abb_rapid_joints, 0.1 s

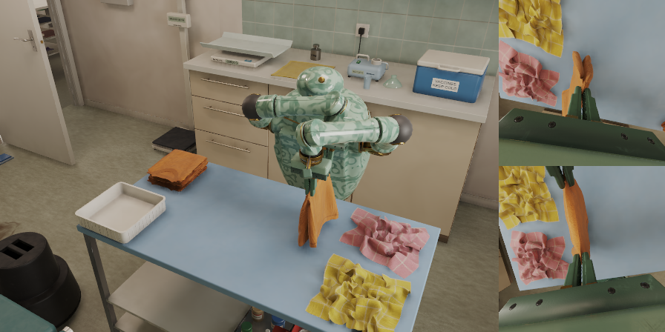R joints 138 -12 -79 80 -119 124 50, 425 138 237, 26 1 -97, 2 -100 -1, 5. L joints 145 22 -112 74 -93 122 7, 563 139 228, -10 0 -99, 2 -100 0, 5. Torso joints 165. Base. Camera 1617 509 1001, -75 -41 -52, -48 88 -2
T_ROB_R: MoveAbsJ [138.4,-12.1,-78.6,79.7,-119.0,123.8,50.4], vmax, fine, tool0;
T_ROB_R: g_MoveTo 4.6;
T_ROB_L: MoveAbsJ [145.3,21.5,-111.9,73.9,-92.6,121.9,6.6], vmax, fine, tool0;
T_ROB_L: g_MoveTo 4.6;
Set_torso [165.4];
Set_base [0.0,0.0,0.0];

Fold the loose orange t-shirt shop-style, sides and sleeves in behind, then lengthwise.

T_ROB_R: MoveAbsJ [134.5,-7.9,-78.1,87.8,-120.4,121.8,56.2], vmax, fine, tool0;
T_ROB_R: g_MoveTo 0.0;
T_ROB_L: MoveAbsJ [143.1,19.1,-111.3,74.5,-92.9,120.1,9.7], vmax, fine, tool0;
T_ROB_L: g_MoveTo 0.0;
Set_base [0.1,0.2,0.0];
